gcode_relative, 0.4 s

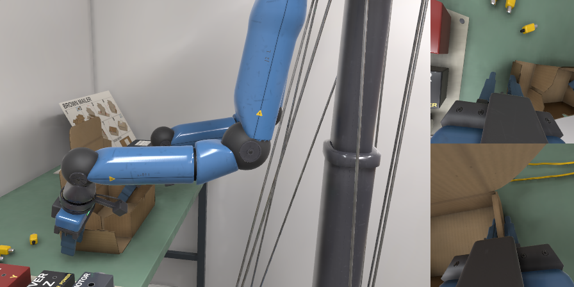R 508 -87 23, 55 0 -83, 3 -100 2, 13. L 499 247 43, 31 -29 -91, 3 -95 32, 30. Base. Camera 74 984 478, 14 -96 -24, -99 -15 3

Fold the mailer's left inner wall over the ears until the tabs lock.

T1 G91 G1 X0.0 Y0.0 Z0.0 A0.0 B0.0 C0.0 S4.6
T2 G91 G1 X2.0 Y-23.7 Z33.0 A-6.8 B-6.8 C2.8 S55.5
M100 (base) -0.1 -0.1 -0.1
